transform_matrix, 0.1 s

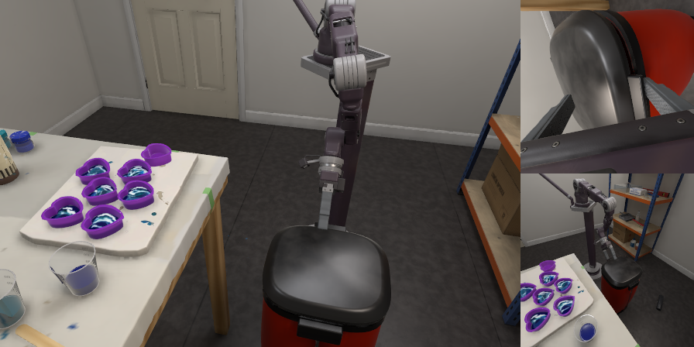R 372 312 655, 51 51 -70, -49 -49 -72, 110. Camera 888 811 1331, -43 -69 -58, -85 53 0
matrix: 0.707 -0.493 0.507 0.372 -0.707 -0.492 0.509 0.312 -0.001 -0.718 -0.696 0.655; gripper: 0.110

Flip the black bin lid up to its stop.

matrix: 0.707 -0.491 0.508 0.375 -0.707 -0.490 0.510 0.315 -0.002 -0.720 -0.694 0.692
